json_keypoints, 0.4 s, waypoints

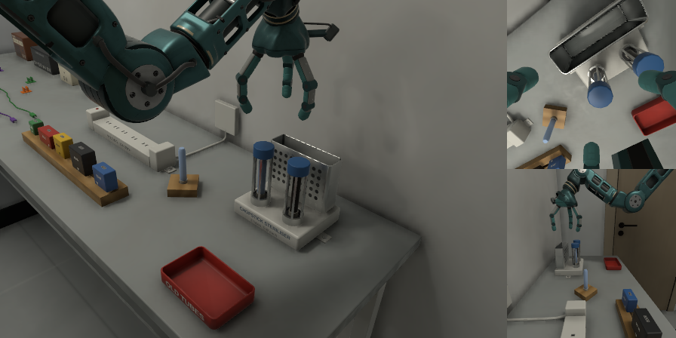R 452 354 1081, 4 0 -100, -34 -94 -1, 104, tips 0 -64 153, 50 29 153, -50 29 153. Base. Camera 355 -341 1352, 7 86 -51, 100 -6 4
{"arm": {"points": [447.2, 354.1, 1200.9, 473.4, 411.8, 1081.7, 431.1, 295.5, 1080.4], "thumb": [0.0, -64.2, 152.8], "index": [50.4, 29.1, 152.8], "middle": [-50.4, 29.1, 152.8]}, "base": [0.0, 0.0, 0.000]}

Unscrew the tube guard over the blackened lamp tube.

{"arm": {"points": [476.6, 302.9, 1178.7, 506.3, 339.9, 1058.9, 449.6, 264.6, 1058.6], "thumb": [0.0, -50.8, 152.9], "index": [35.4, 20.6, 152.8], "middle": [-35.4, 20.6, 152.8]}, "base": [-0.1, 0.0, 0.000]}
